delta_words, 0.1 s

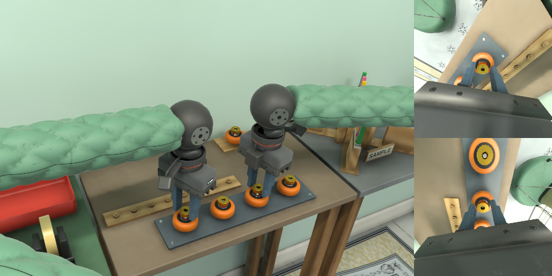R 151 611 690, 0 100 0, 67 0 -74, 33. L -11 610 608, 0 100 -1, -80 1 60, 33. Camera 667, 3 57 82, 100 -6 0

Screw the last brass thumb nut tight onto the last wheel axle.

R right 0 ccw 25 open 1 L right 0 ccw 25
